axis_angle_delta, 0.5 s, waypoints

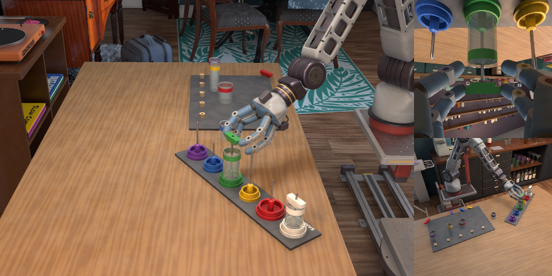R 853 412 127, 70 46 -54, -55 83 -1, 46, tips 19 -31 146, 18 31 147, -18 31 148, -18 -32 148. Base. Camera 943 1577 772, -1 -88 -48, -100 0 1

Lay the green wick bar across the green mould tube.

position: 0.0 -0.1 -1.2; rotation: -0.53 0.76 -0.37 0.8; gripper: 4.6; thumb: 0.0 0.0 0.0; index: 0.0 0.0 0.0; middle: 0.0 -1.1 -0.2; ring: 0.0 1.1 -0.2
base: 0.0 0.0 0.0
